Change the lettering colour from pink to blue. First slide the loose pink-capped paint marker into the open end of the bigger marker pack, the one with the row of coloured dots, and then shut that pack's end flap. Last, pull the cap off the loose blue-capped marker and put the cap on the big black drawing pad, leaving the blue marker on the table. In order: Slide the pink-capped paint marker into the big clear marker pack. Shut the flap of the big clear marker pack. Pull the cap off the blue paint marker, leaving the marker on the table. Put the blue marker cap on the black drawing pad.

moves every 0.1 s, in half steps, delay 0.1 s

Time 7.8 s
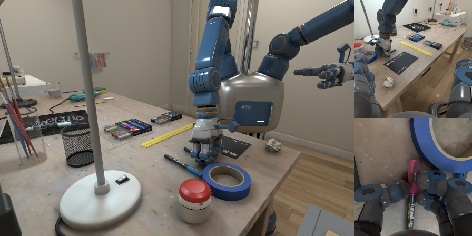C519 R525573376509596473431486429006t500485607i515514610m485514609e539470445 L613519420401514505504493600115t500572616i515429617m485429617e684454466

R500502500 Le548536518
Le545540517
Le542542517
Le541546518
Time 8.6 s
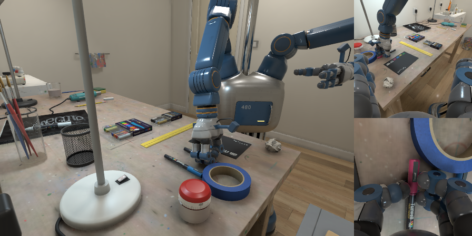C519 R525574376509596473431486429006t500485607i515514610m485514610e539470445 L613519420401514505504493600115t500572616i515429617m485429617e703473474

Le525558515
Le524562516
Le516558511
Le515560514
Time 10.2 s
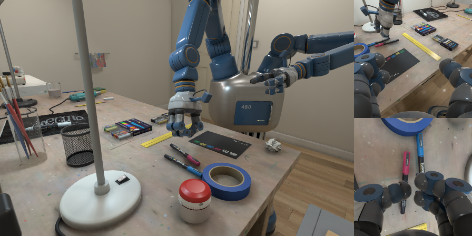C519 R506556382504590457421477444002t500487607i515511608m485512609e525453457 L577529433406531484482495598071t500547616i515454618m485454618e697487464

R406482530493538488500t500503502i500496504m500495503 L405524533499482487500t500500499i500500499m500500499
R407482532493538488500i500496502 L410522532501484486500t500503500i500498500m500498500
R404482531493540488500t500504501i500496500m500495500e469498523 L410522532501484486500
R404482531493540488500t500501499i500499500m500499500 L407524532499484487500
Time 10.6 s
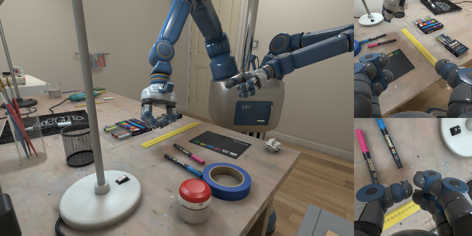C519 R482552390498587451405483475000t500489608i515508611m485508612e512451465 L553535441414542472468497595066t500545616i515457617m485457617e666480447

R420484526494532490500t500503497i500497498m500497498 L417520528500486488500
R458490515497516495500t500504497i500497498m500497498 L455510517500492493500
Rt500503498i500497498
hold
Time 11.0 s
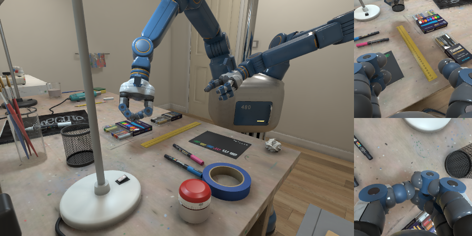C519 R469549395494586449401489493000t500492606i515506610m485506610e509451467 L539539446419548465460500592069t500547616i515455618m485455618e650479443

R502500499t500500501i500499500m500499500
hold
hold
Rt500501500
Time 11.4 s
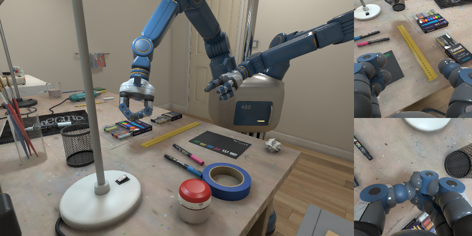C519 R469549394494586449401489493000t500492607i515506611m485506611e509451467 L539538446419547465460500592069t500547616i515455618m485455618e650479443

hold
hold
hold
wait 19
R510500501500498500500i500500499m500500499
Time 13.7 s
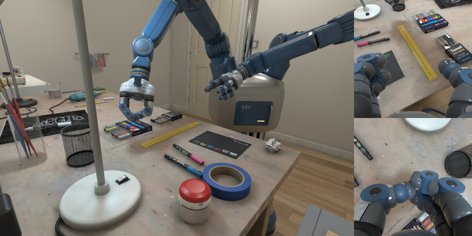C519 R469549394494586449401489493000t500492607i515506611m485506611e509451467 L540538446419547465460500592069t500547616i515455618m485455618e650479443

R525504499499494498500t500494502i500506501m500507501
R547508498500488496500t500484502i500515501m500515501
R568512497499484494500t500478501i500522501m500522501
R582512493499480494500i500519499m500519499
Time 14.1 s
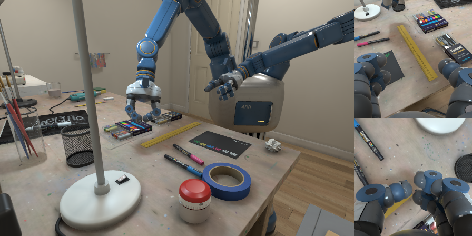C519 R477551394499586448401491487006t500484609i515513611m485513611e509451468 L540538446419547465460500592069t500547616i515455618m485455618e650479443

R589514494500478493500i500513498m500513498
R589514494499478491500t500494499
R583514495498480492500
R577514496499480494500
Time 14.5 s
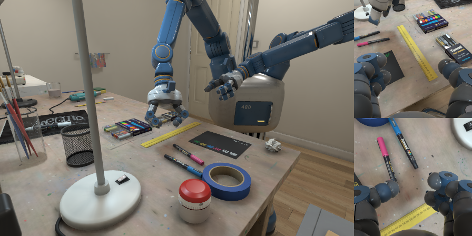C519 R498554392513585448405496470036t500469608i515528609m485528610e509450468 L540538446419547465460500592069t500547616i515455618m485455618e650479443

R570512496499482494500
R555508495500486496500
R536506498501492497500
R519502500501496497500
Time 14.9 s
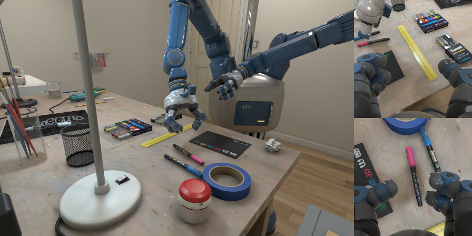C519 R510556391521584450408499460038t500469608i515529609m485529610e510451467 L540538446419547465460500592069t500547616i515455618m485455618e650479443

hold
hold
hold
R501506495503496505500t500505500i500495500m500495500
R504514486508492509500t500502499i500499499m500498499
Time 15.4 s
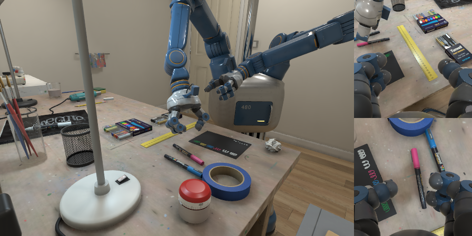C519 R511557391522584451409500459038t500469608i515529609m485529610e511452465 L540538446419547465460500592069t500547616i515455618m485455618e650479443

R506526475515488517500t500502500i500498500m500498500
R507534468519484524500
R509534464520482526500t500502500i500498500m500498500
R507532465519484524500t500501500i500500501m501500500
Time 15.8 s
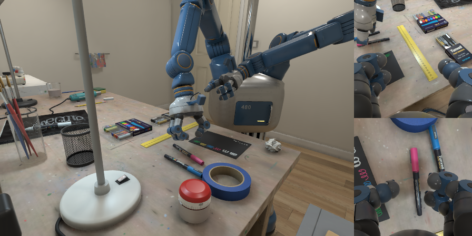C519 R512563385514592463414493449033t500471608i515527609m485527609e526458453 L540538446419547465460500592069t500547616i515455618m485455618e650479443

R505530474514488520500t500502499i500499499m500498499
R506528483511492514500t500502500i500498500m500499500
R504526491t500501500i500499500
R504524495501498502500t500502499i500498499m500498499
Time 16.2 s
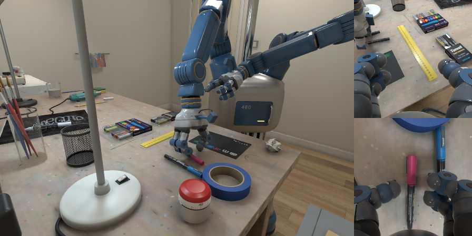C519 R514569380506596473420488441030t500473607i515526609m485525609e535465447 L540538446419547465460500592069t500547616i515455618m485455618e650479443

R501518497t500501500i500499500m500499500
R500512500
Rt500502499i500498499m500498499
Rt500499501i500500501m500500501
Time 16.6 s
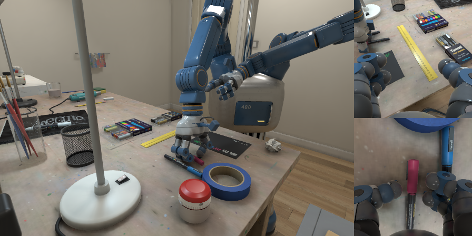C519 R514573379505596474421488440027t500475607i515525609m485524609e535469446 L540538446419547465460500592069t500547616i515455618m485455618e650479443

hold
Rt500498502m500501501
Rt500501501i500497500m500497500
Rt500504501i500495500m500495500
R500502500i500494500m500495500
Rt500504501i500495500m500495500
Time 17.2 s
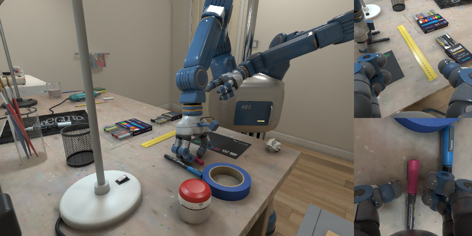C519 R514573379505596474420488441024t500476607i515523610m485523610e535469446 L540538446419547465460500592069t500547616i515455618m485455618e650479443

Rt500504501i500494500m500494500
Rt500504501i500494500m500494500
Rt500505500i500494499m500494499
Rt500505500i500493502m500493502
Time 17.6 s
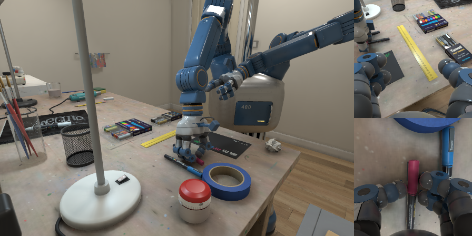C519 R514573379505596474420488441013t500481608i515517610m485517610e535469446 L540538446419547465460500592069t500547616i515455618m485455618e650479443

Rt500505500i500493502m500493502
Rt500500499i500499499m500499499
Rt500502498i500499496m500499497
Ri500499495m500499496
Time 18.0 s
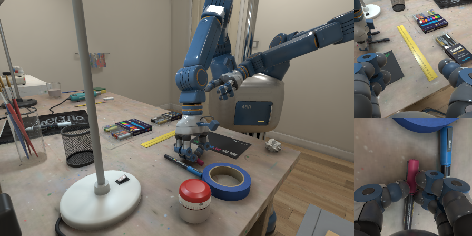C519 R514573379505596474420488441005t500484609i515512612m485512612e535469446 L540538446419547465460500592069t500547616i515455618m485455618e650479443

hold
hold
hold
hold
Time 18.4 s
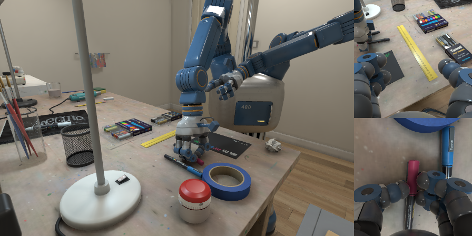C519 R514573379505596474420488441007t500484608i515514609m485514610e535469446 L540538446419547465460500592069t500547616i515455618m485455618e650479443

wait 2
R500496500
R498488501
R495472503497500502500
R489458504494502501500
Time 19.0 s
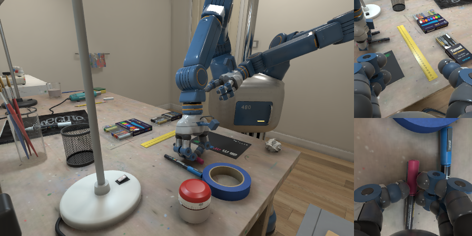C519 R514572379505596474420488441007t500484608i515514609m485513609e535468446 L540538446419547465460500592069t500547616i515455618m485455618e650479443

R476448510489502502500
R458444515483506503500
R436448521482516501500
R420456526485524497500 L497500502
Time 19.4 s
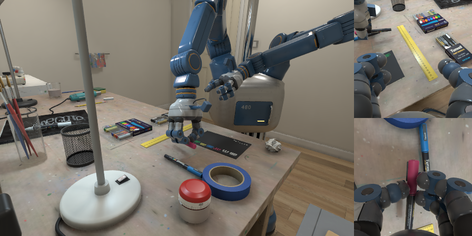C519 R507560382502593464418481446007t500484608i515514609m485513609e531458452 L540538446419547465460500592069t500547616i515455618m485455618e650479443

R414468527486532492500 L485504506501498497500
R412478528489538490500 L468508512500494496500
R409480531491540489500 L444514519499490491500
R404480531490540487500e462494527 L427520527500486488500
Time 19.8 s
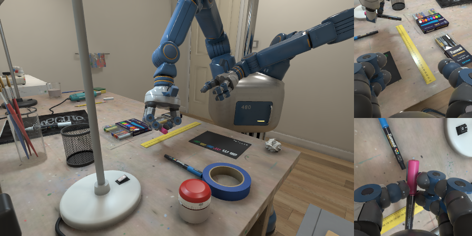C519 R488554388496589455406481470007t500484608i515514609m485513609e520452460 L534540448421549462457501590069t500547616i515455618m485455618e644479443

R404480531490540487500 L414522532500484488500
R409480531491540489500 L408524533499484487500
R411480530489540490500 L410524532499484487500e376512534
R406478530488542488500 L413522533500484488500e385518542
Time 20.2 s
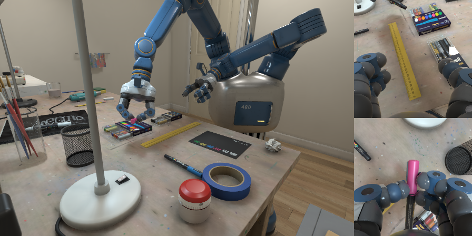C519 R464549396489586450401490506007t500484608i515514609m485513609e510452466 L513546455433557453446506584069t500547616i515455618m485455618e611481448

R408482529491540489500 L414522532500486488500e392518550
R413488526494538490500 L413520530500486488500e398522555
R419502520498538492500 L415520522500486488500
R420518517501540495500 L423524511499488491500
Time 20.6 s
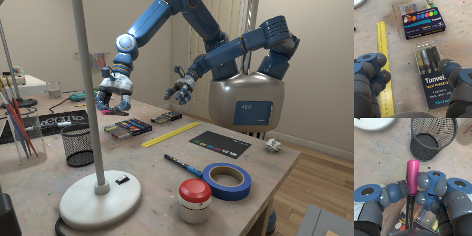C519 R447546401482585450405498532007t500484608i515514609m485513609e506454468 L496550461443562447439511578069t500547616i515455618m485455618e593484457

R424530510504538495500 L438522493500494496500
R430534507507534496500 L451518473501498497500
R433536505508534498500 L459516462
R436534505508534498500 L462518460
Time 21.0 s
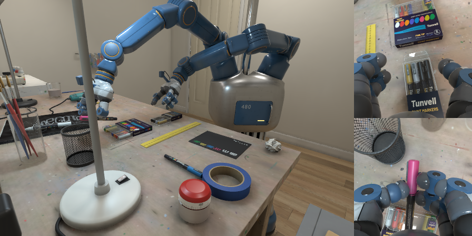C519 R429554403471588462420500560007t500484608i515514609m485513609e503472460 L481555457448565444436513575069t500547616i515455618m485455618e579491469

R452526505506526499500 L461518458
R472516503504516500500 L464516459498500501500
R488506500 L474512471
L485506483
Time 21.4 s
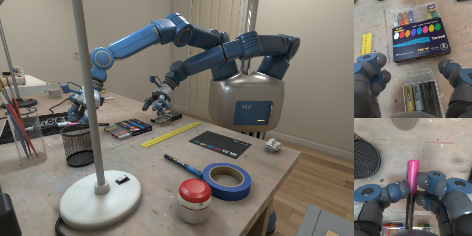C519 R421559404468590469429498570007t500484608i515514609m485513609e501483459 L474559449448565444435514575069t500547616i515455618m485455618e575496473

L493502492
Rt500503498i500497499
hold
hold
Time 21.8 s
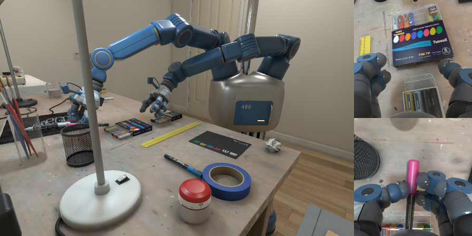C519 R421559404467589469429498570006t500485607i515514610m485513609e501483459 L473559448448564444436514575069t500547616i515455618m485455618e574498475

R494508497 L497512499498500501500
R487518494500498500500 L495524499498500504500
R483530494 L491536501496500505500
R487532494500498500500 L490540499496500505500
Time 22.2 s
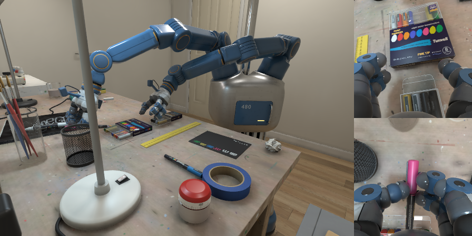C519 R419562403468589469428498569006t500485607i515513610m485513609e498491461 L472564447447562443435513575069t500547616i515455618m485455618e573502477

R496530500502498499500 L491530496495500503500
R503526505502498496500 L492516495497500502500
R508518509504500495500 L492508495
R512510512506500494500 L495502496
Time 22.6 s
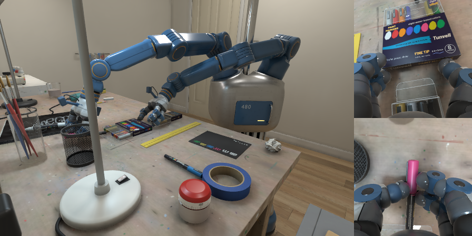C519 R419568403470591471427498569006t500485607i515513610m485513609e496497463 L470569446446560441435514575069t500547616i515455618m485455618e571507480

R512508512506500494500
R510508508504500495500
R508508509
R508506509503500498500
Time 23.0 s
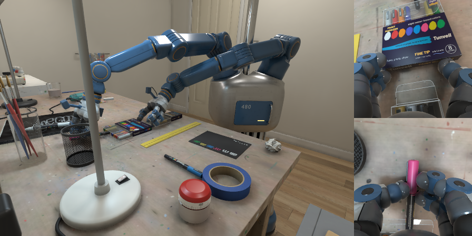C519 R421570406473593474427498569006t500485607i515513610m485513609e496496462 L470569446446560441435514575069t500547616i515455618m485455618e571507481

R511502510503500498500 L500500500
R512504512502500496500
R515504517504500495500
R519504521508500493500
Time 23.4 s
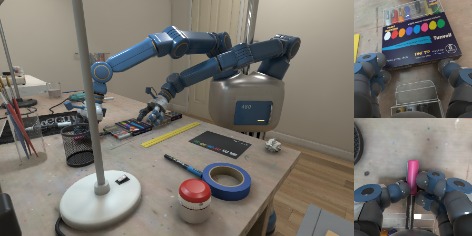C519 R423571408475594476427498569006t500485607i515513610m485513609e497494461 L470569446446560441435514575069t500547616i515455618m485455618e571507481

R522504522508500493500
R523504523506500494500
R524504525
R523500523503500498500
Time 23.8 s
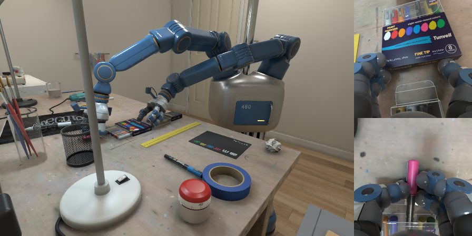C519 R429572413479596480427498568006t500485607i515513610m485513609e501487459 L469569446446560441435514575069t500547616i515455618m485455618e571507481

R518500519503500498500
R514500515
R508500509501500497500
hold
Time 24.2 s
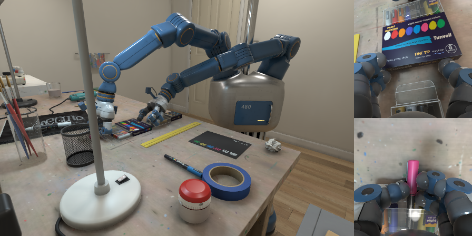C519 R432573416480596482427498568006t500485607i515513610m485513609e502483458 L470569446446560441435514575069t500547616i515455618m485455618e571507481

hold
hold
Rt500502499m500498499
Rt500501500i500499500m500499500
Rt500499500i500501500m500501500
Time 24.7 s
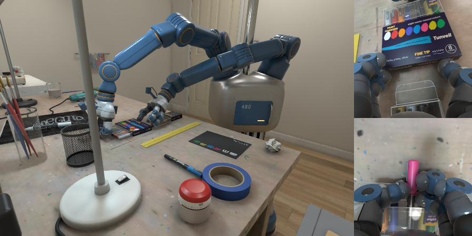C519 R432573417481597482427499568006t500485607i515513610m485514609e502483458 L470569446445560441435514575069t500547616i515455618m485455618e571507481

R500498500t500498500i500502500m500501500
Rt500498500i500503500m500502500
Rt500497500i500503500m500503500
Rt500494500i500507500m500507500
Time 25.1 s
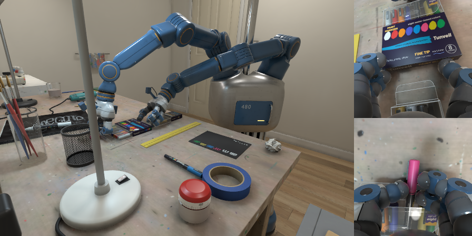C519 R432572417481597482427499568010t500482608i515516610m485515610e502483458 L470569446445560441435514575069t500547616i515455618m485455618e571507481

Rt500494500i500507500m500507500
Lt500501499
hold
hold
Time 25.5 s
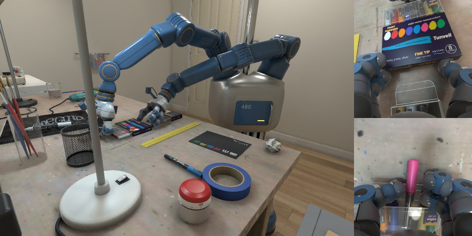C519 R432572417481597482427499568022t500477608i515522610m485522610e502483458 L470569446446560441435514575070t500547615i515455618m485455618e571507481

Ri500501499
Lt500500501
hold
R500498500
R500496500 Lt500499500
R496496498
R486494485497500502500
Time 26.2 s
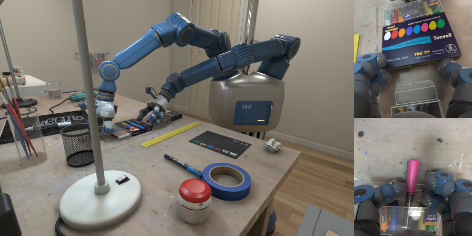C519 R432572416481597482427499568023t500476608i515523609m485522610e502483458 L470569446446560441435514575070t500547616i515455618m485455618e571507481

R474492471495502503500
R466490462491502505500
R464488459490502506500
R466484462489502509500
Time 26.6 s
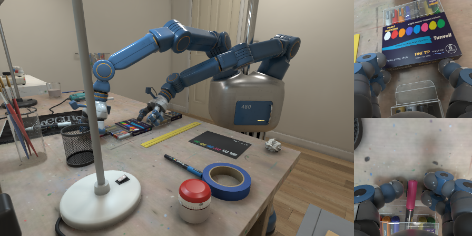C519 R425570408478595477428500569023t500476608i515523609m485522610e498492461 L470569446446560441435514575069t500547616i515455618m485455618e571507481

R473484470488500512500
R484490481
R494496494497500502500
R498500501
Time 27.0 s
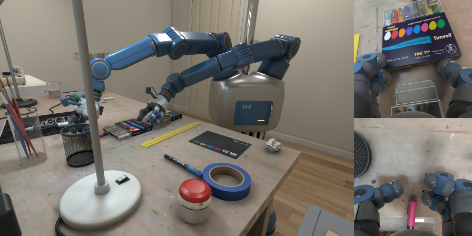C519 R421568404473592472428500569023t500476608i515523609m485522610e496495462 L470569446445560441435514575069t500547616i515455618m485455618e571507481

hold
R503500498
R509504488498496501500
R516508479497494502500
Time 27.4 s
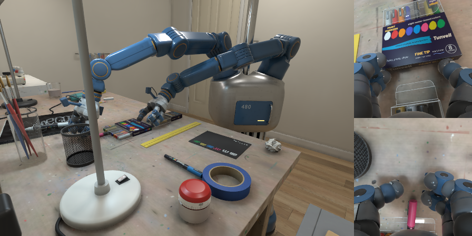C519 R421568404473592471428500569023t500476608i515523609m485522610e496495462 L470569446446560441435514575069t500547616i515455618m485455618e571507481

R518514483499498503500
R517520493502504499500
R517516506506504494500
R519506517511502491500
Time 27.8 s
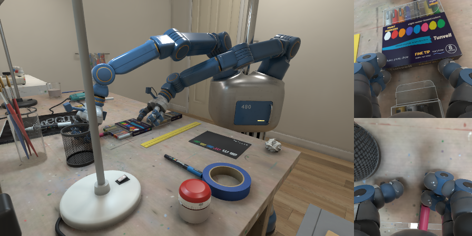C519 R425572401473592471428500569023t500476608i515523609m485522610e498496460 L470569446446560441435514575069t500547616i515455618m485455618e571507481

R518500519510502489500
R517498518508500490500 L500498500
R515496514508500493500
R514494512506500494500
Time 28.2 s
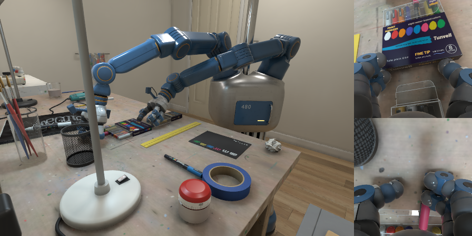C519 R429572405479595478428500570023t500476608i515523609m485522610e499495460 L469569446446560441435514575069t500547616i515455618m485455618e571507481

R514498512504500495500
R516500516e517478485
R518502519502500499500
R518500519
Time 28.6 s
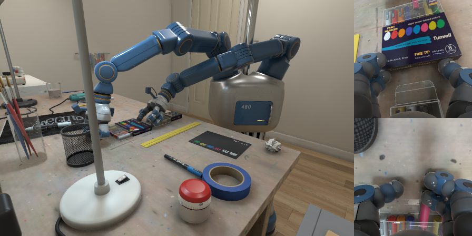C519 R433572408482597481428500570023t500476608i515523609m485522610e503489457 L469569446446560441435514575069t500547616i515455618m485455618e571507481

R520500518
R519502517
R515502514
R511500510
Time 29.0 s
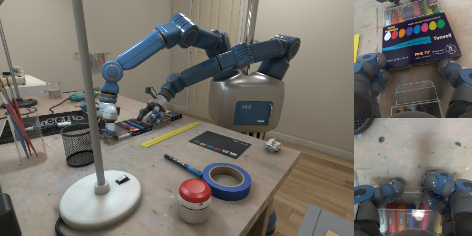C519 R436572411482597481428500570023t500476608i515523609m485522610e505484456 L469569446446560441435514575069t500547616i515455618m485455618e571507481

R506500506
R502500503
hold
Rm497501499 Lm500499500
R500498500500498500500t500497500i500503500m497503499
R496494489495486503500t500492500i500508500m497510499
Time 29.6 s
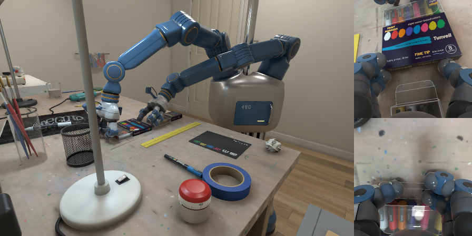C519 R437572412482597481428500569023t500476608i515523609m486522609e506482455 L470569446445560442435514575069t500547616i515455618m485455617e571507481

R494492478492470507500t500492500m497511499
R508492470494456506500m499507500
R526492466495448503500m501502500
R535492465494448501500m501500501
